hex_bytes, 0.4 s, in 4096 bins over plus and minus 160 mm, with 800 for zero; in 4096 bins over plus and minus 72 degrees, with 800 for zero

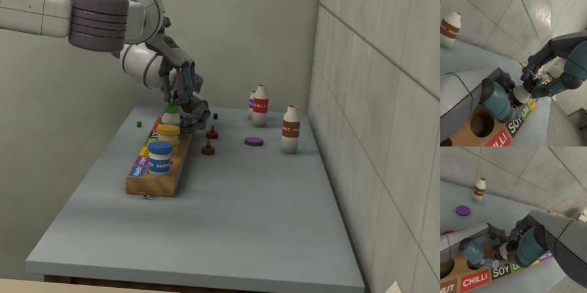R -96 402 1757, -1 100 -1, 79 0 -61, 27, tips 21 34 153, 34 82 155, 8 82 154. L -92 475 1761, -51 30 -80, -84 0 54, 42, tips 21 -27 153, 34 -90 154, 9 -90 154. Base. Camera 554, 2 29 96, 100 -7 0

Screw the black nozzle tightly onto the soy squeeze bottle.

80580D7FE81A7F6C9CE4C7FF7DE80A800800800801816808800800800800800800C4D800800800800800800800800800800800800
